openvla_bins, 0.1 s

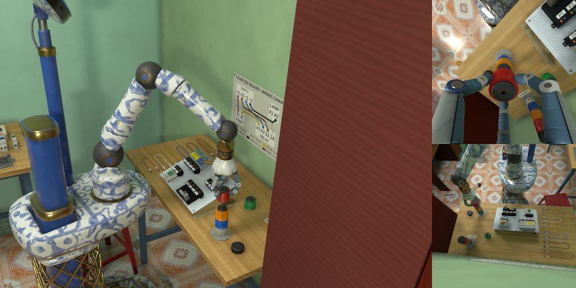R 27 175 1530, -4 88 47, 66 -33 67, 44, tips 0 -30 146, 25 15 146, -26 15 146. Base. Camera 1862, 4 -88 -47

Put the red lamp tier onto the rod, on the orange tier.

128 133 131 128 128 128 52 128 128 128 128 128 128 128 128 128 128 128 128
